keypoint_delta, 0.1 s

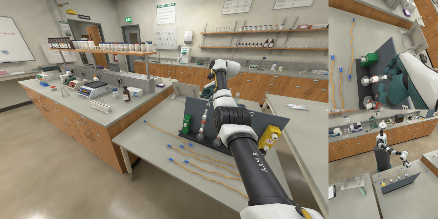R 285 319 640, 5 99 -12, -37 13 92, 14, tips 18 26 106, 17 67 108, 6 44 74, -10 40 66, -22 39 60. Base. Head -16 30. Camera 760, 0 52 85, 100 0 0

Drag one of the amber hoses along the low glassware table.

R499514498501500497498501505t500499500i500500500m500500500r500499500l500500500 B500500500
